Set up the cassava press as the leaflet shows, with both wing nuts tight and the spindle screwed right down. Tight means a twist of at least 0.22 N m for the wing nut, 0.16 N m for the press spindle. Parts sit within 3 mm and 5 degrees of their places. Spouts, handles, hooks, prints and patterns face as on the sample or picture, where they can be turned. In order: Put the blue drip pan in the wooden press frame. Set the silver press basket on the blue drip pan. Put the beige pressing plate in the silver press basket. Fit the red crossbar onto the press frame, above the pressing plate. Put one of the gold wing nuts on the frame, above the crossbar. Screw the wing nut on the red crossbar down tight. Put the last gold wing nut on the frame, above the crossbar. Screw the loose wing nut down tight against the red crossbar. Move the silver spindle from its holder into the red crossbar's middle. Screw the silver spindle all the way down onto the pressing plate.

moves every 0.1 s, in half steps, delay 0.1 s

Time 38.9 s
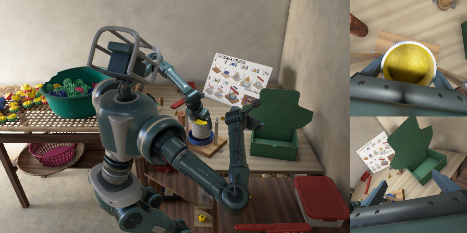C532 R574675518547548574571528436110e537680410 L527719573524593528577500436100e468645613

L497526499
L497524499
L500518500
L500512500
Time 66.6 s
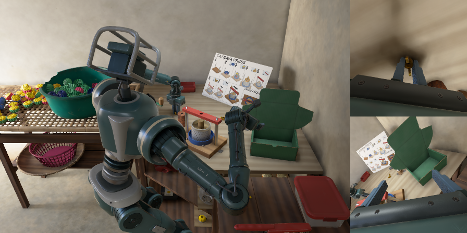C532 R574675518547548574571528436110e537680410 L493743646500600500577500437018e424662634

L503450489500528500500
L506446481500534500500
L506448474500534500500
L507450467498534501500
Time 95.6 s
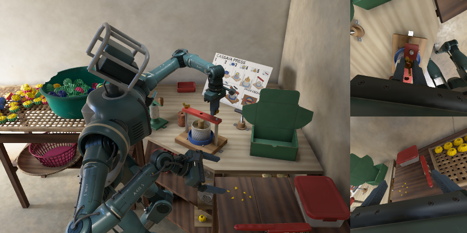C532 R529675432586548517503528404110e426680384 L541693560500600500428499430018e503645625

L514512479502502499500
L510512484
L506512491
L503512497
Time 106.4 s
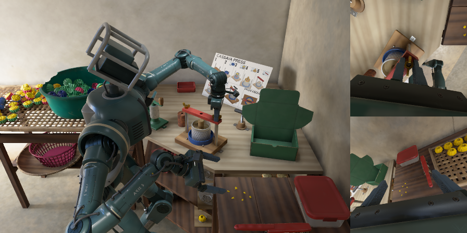C532 R529675432586548517503528404110e426680384 L543699556500600500462500408020e506645621

L500500500500588500500
L501500498500578500500
L501500498500564500500e501498498
L499500498499554502500
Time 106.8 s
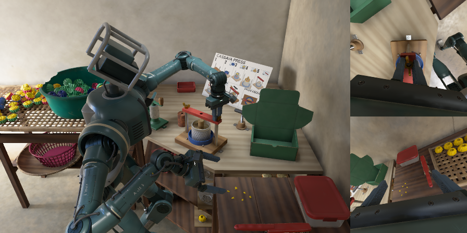C532 R530675432586548517503528404110e426680384 L543699556500600500417500444019e506647621

L498500499500540500500
L498500499500526500500
hold
hold
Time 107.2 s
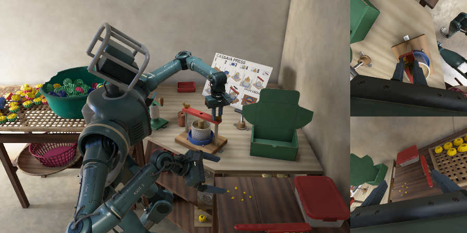C532 R530675432586548517503528404110e426680384 L543699556500600501403500474020e506647621

L498500499500506500525
hold
hold
hold
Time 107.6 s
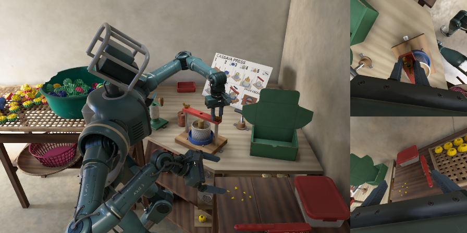C532 R529675432586548517503528404110e426680384 L543699556500600501402500478031e506647621

hold
hold
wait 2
L500484500
L502468501
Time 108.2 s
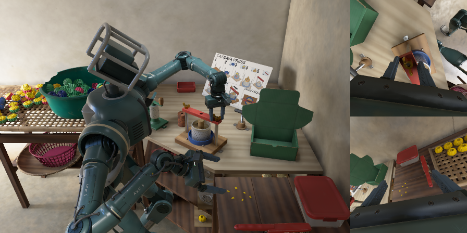C532 R530675432586548517503528404110e426680384 L543699556500600501402500479044e506647621

L502454507500496500500
L503452519501492498500
L507470552500488492500
L514490580500482484500
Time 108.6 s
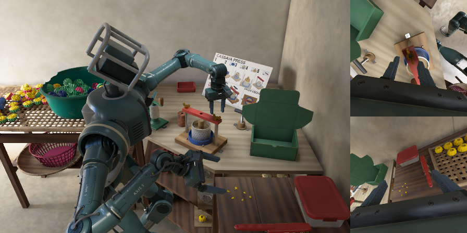C532 R530675432586548517503528404110e426680384 L543689559502600501403502475044e505645622

L529504591500480477500
L547510587499480473500e448518546
L564512579499480475500
L576508572498478477500
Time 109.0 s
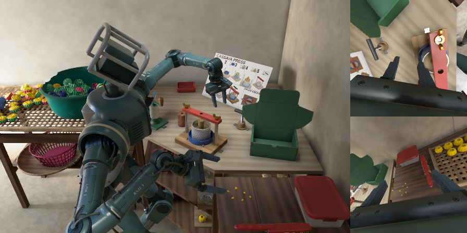C532 R529675432586548517503528404110e426680384 L550690577517599501409516462044e494648633

L584510566496478484500
L585510560495478495500
L584516556495478509500
L582524551495480519500
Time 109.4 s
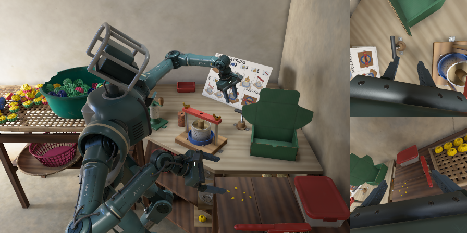C532 R529675432586548517503528404110e426680384 L569692593526596502420523445044e493651635

L573538544494480523500
L560554539495480526500
L544572528498480524500
L528582518499480520500
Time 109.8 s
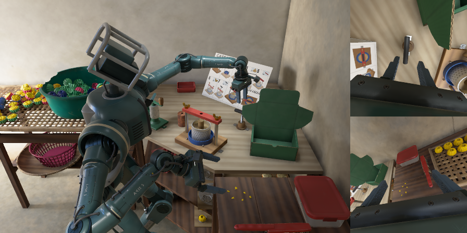C532 R529675432586548517503528404110e426680384 L584702603508600501427506432044e506651623

L514568508499484512500
L506546502499490504500
L501522498
L501506498
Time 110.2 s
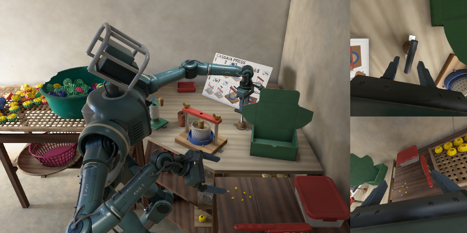C532 R530675432586548517503528404110e426680384 L587715605500600500434500425044e513657615

hold
hold
L499508498501498498500
L495516497
L494528498502498499500
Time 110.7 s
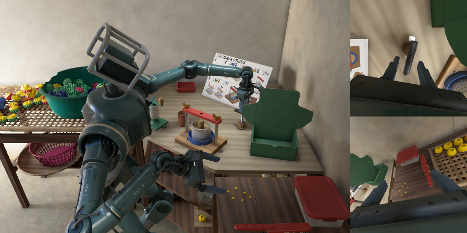C532 R530675432586548517503528404110e426680384 L587716605501600500434501425044e513658615

L498534499e499508502
L500530500e501504498
L500522500
hold
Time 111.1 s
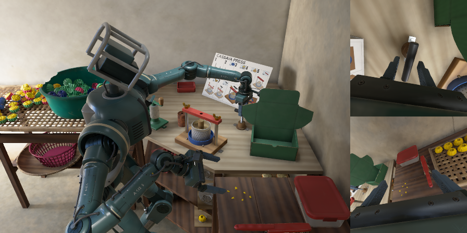C532 R529675432586548517503528404110e426679384 L586723605501600501435502424044e512659616

L500502500
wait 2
L500500500500500500460
L500500500500500500460
L500500500500500500462
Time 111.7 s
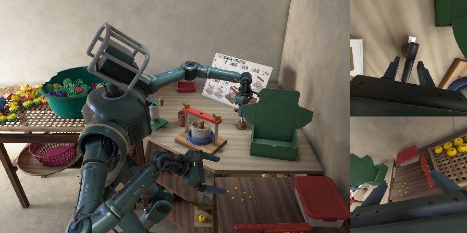C532 R530675432586548517503528404110e426680384 L586724605501600501435502424038e512660616

hold
hold
hold
hold
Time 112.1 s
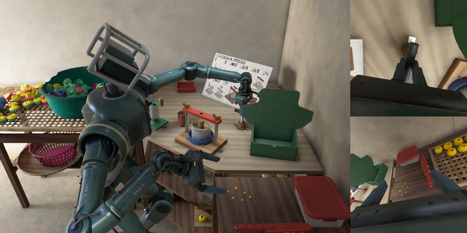C532 R530675432586548517503528404110e426680384 L586724605501600501435502424018e512660616

hold
L500486500
L500468500
L500446500
L498430499
L493416496
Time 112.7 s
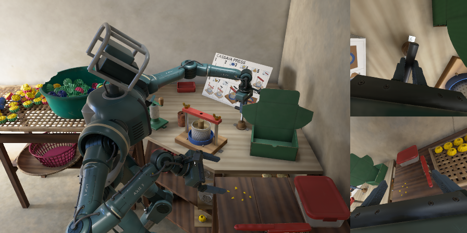C532 R530675432586548517503528404110e426680384 L586717605501600501435502424018e512657616

L484406490
L468408481
L455414474
L442424468499498502500
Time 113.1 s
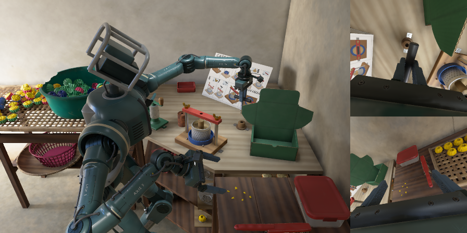C532 R530675432586548517503528404110e426680384 L582698602502600501435502424018e509650619

L432434461
L425446457498500501500
L419454453
L415462452e469486525
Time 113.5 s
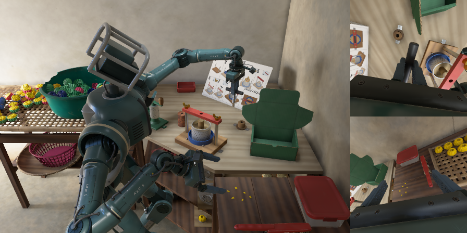C532 R530675432586548517503528404110e426680384 L568683594501600501435501424018e502645626

L414470450
L412474449
L412476449
L412480449499500504500
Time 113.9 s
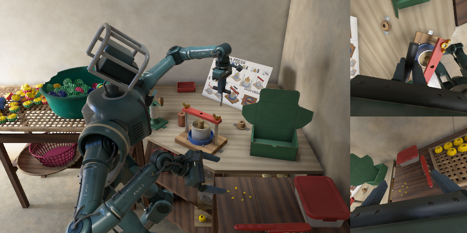C532 R530675432586548517503528404110e426680384 L549676584502600501435502424018e495643631

L412484449
L414494450
L421504454
L444516468
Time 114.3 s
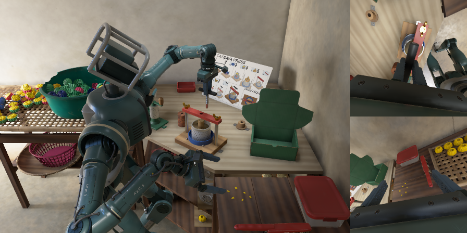C532 R530675432586548517503528404110e426680384 L530672573501600501435501424018e492642633

L472524482e495500505
L489518493
hold
hold
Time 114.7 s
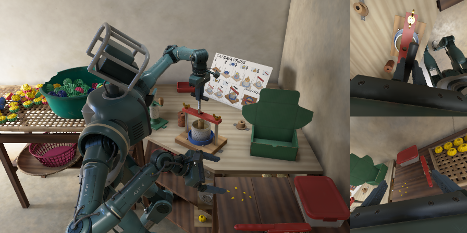C532 R530675432586548517503528404110e426680384 L523676569500600501435501424018e491642633

hold
L503502503
L509504506
L513508512
L515512514
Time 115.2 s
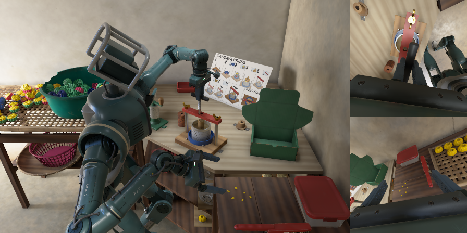C532 R530675432586548517503528404110e426680384 L523677569500600500435500424018e491643633

L510518509
L503520503
L500522500
L498524499
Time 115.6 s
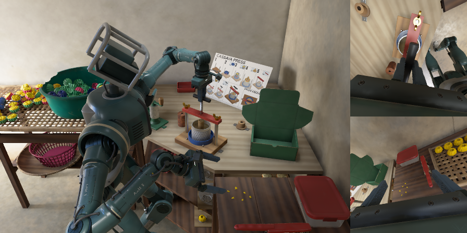C532 R529675432586548517503528404110e426680384 L526680571500600501435501424018e491645634

L498518499
L498512499
L501506498
hold
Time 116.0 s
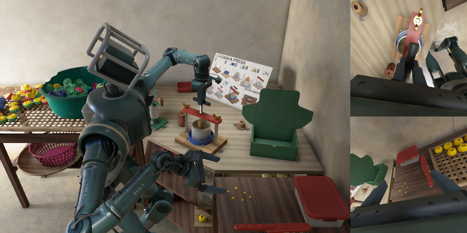C532 R530675432586548517503528404110e426680384 L525685572500600501435500424018e490647635

hold
L501502498499544502500
L501502498499588502500
L501502498499602502500e502502501
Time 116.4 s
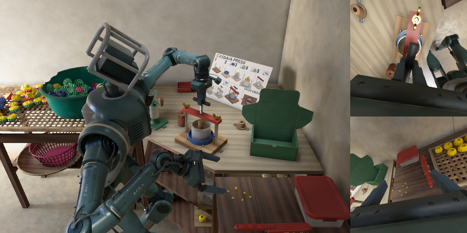C532 R529675432586548517503528404110e426680384 L525685572500600501426500433018e490647635

L499504498499596502540
L499504498499560502540
L501502498499522502540
L500498500499504502540
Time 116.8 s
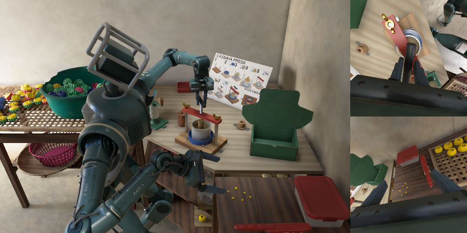C532 R530675432586548517503528404110e426679384 L525685571500600501400500490029e491648635

L500498500499500502540
L500500500500500500500
hold
hold
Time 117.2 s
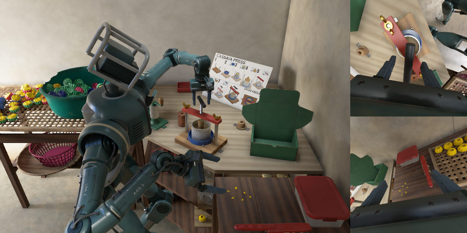C532 R530675432586548517503528404110e426679384 L525685571499600500400499492065e491648635

hold
hold
L505500505
L522496527500494500500
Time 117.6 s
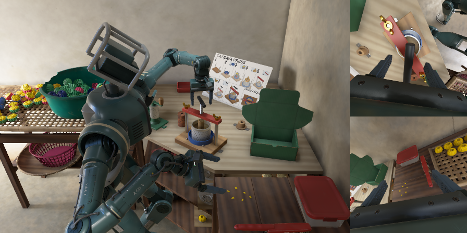C532 R530675432586548517503528404110e426679384 L525685571499600500400499492078e491648635

L539494546500490500500
L546498545500490500500
L546500531500490500500
L547500511501488498500
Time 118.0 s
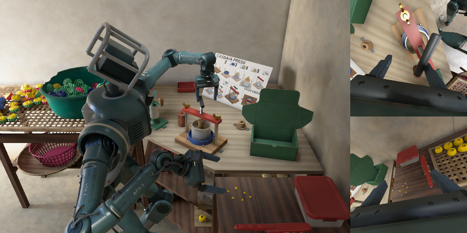C532 R529675432586548517503528404110e426679384 L533684580499600500401499486079e489649637

L547502494501488498500e524484480
L535502476500488500500
L519500462500488500500
L508500455501488498500
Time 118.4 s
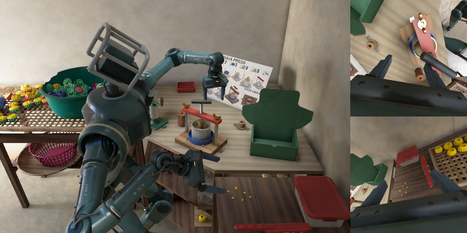C532 R530675432586548517503528404110e426680384 L542685577499600500403499477078e494647633

L497502456501488498500
L476502465500490500500
L459500476500490500500
L452500495500488500500
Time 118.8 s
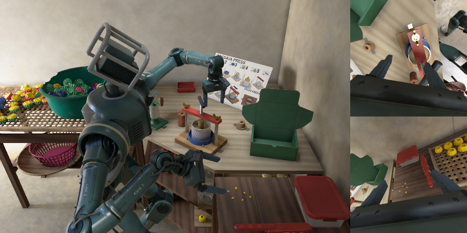C532 R530675432586548517503528404110e426680384 L539685569500600500405500469078e498645629

L451500514500488500500
L460500533499488502500
L474500545499488502500
L487500550500490500500
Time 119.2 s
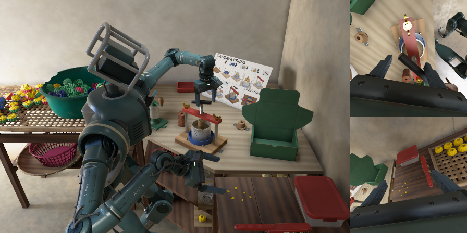C532 R530675432586548517503528404110e426680384 L531685571500600500408500461078e493647634

L499502551500490500500
L519502546500488500500
L536502535502488501500
L546502514502490501500
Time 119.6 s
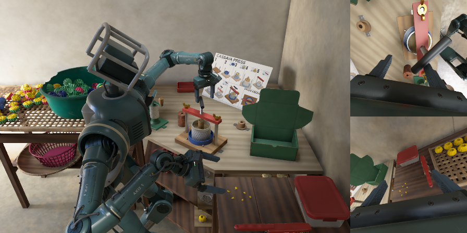C532 R529675432586548517503528404110e426680384 L531685583500600500412500452079e486651639

L546502492500490500500
L537502477500488500500e529480479
L528500466501488498500
L513500458501488498500
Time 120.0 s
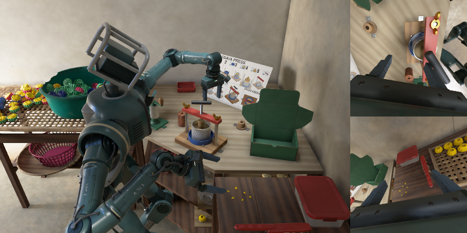C532 R529675432586548517503528404110e426679384 L539686582499600500416499446078e491648635

L497502456500488500500
L477502461500488500500
L460500471500488500500
L450500493500490500500
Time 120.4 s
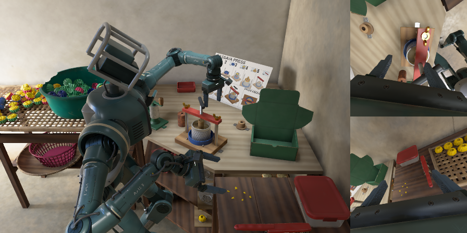C532 R530675432586548517503528404110e426679384 L538686572499600501422500437078e495646632

L451500514500490500500
L455500529500488500500
L463500538500488500500
L479500546499488502500
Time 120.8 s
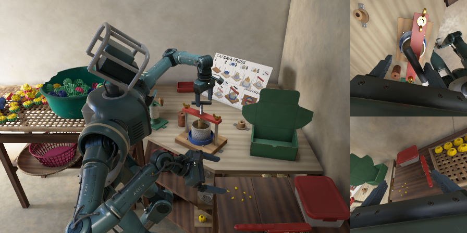C532 R530675432586548517503528404110e426679384 L528686576500600500428500431079e490648636

L497502551499490502500
L519502546500490500500
L533502538500488500500
L541502515500488500500
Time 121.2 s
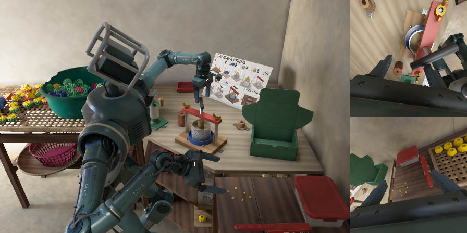C532 R529675432586548517503528404110e426679384 L529686586499600500434499425079e482652641

L543502493501488498500
L541500478501488498500
L533502471502488501500e533478476
L516502463500490500500
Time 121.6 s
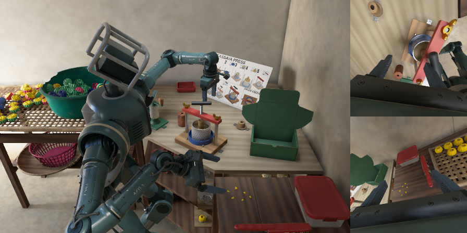C532 R529675432586548517503528404110e426679384 L537687584499600500441500419078e487651638

L499500456500490500500
L493500471
L497500489
hold
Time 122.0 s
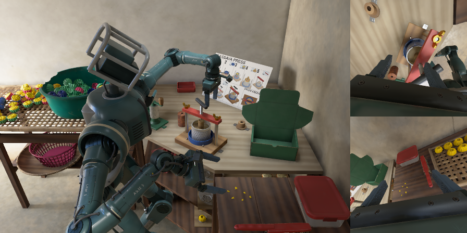C532 R530675432586548517503528404110e426680384 L538687577499600501446500416078e492647634

L500500500
L497500497500498500500
L483500487500494500500
L464500478500490500500
L454500488500488500500
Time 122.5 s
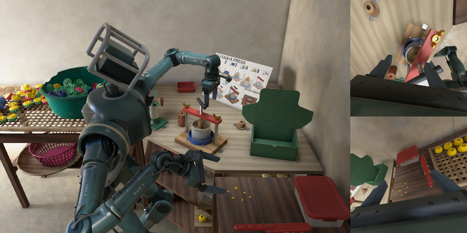C532 R530675432586548517503528404110e426680384 L536687576499600500448500415078e492647634

L450500507500488500500
L450502524500490500500
L456500532500490500500
L475500541500490500500
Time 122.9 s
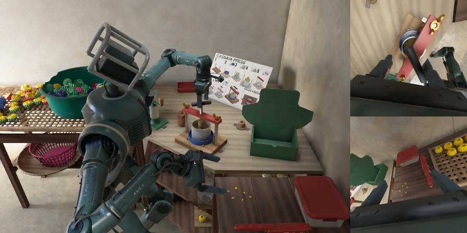C532 R530675432586548517503528404110e426680384 L526687577500600500455500411079e487649638

L495500548499488502500
L514502547499488502500
L529502539500490500500
L539502517502490501500
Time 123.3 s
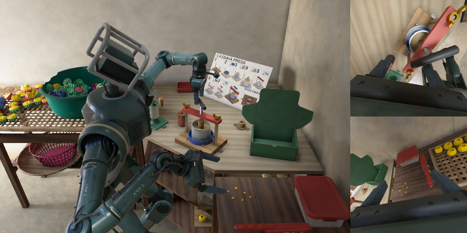C532 R529675432586548517503528404110e426680384 L524687586499600500463499407079e479654642

L544502497502488501500
L544502483501488498500
L536502474501488498500e532478480
L519500462500488500500
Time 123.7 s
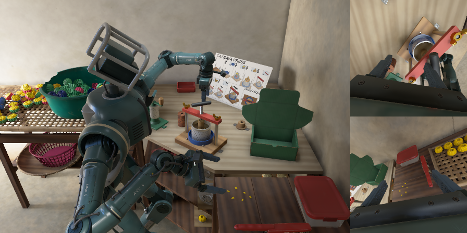C532 R530675432586548517503528404110e426680384 L533687587499600500471500404078e484652640

L498500452500488500500
L477502454500488500500
L462500465500488500500
L452500485500490500500
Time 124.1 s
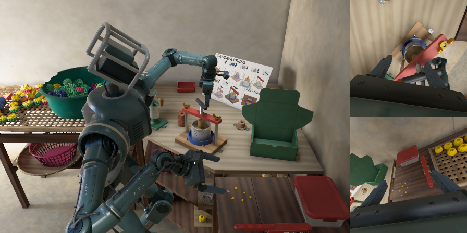C532 R530675432586548517503528404110e426679384 L533688578499600500480500402078e489648636

L448500501498490499500
L448500515498488499500
L457500520500490500482
L484500500
